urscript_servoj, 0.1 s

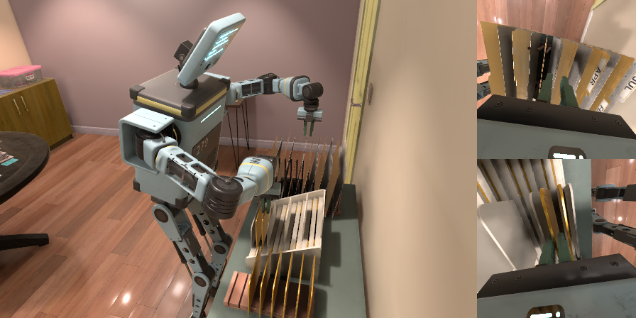R joints 91 26 -100 113 -106 80 -6, 361 -69 901, 0 0 -100, -99 -11 0, 8. L joints 94 65 -76 105 89 -98 -46, 437 373 1045, -4 0 -100, 100 9 -4, 17. Torso joints 495. Base. Camera 647 -995 1686, -34 80 -49, 93 36 -5
servoj([1.5941, 0.4472, -1.7514, 1.9700, -1.8518, 1.4011, -0.1134]) # right
rq_move(237) # right
servoj([1.6419, 1.1388, -1.3285, 1.8274, 1.5608, -1.7134, -0.8026]) # left
rq_move(216) # left
set_torso([0.495])
set_base([0.000, 0.000, 0.0000])

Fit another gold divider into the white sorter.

servoj([1.6088, 0.4518, -1.7393, 1.9819, -1.8330, 1.4140, -0.1119]) # right
rq_move(234) # right
servoj([1.6410, 1.1386, -1.3291, 1.8268, 1.5605, -1.7129, -0.8029]) # left
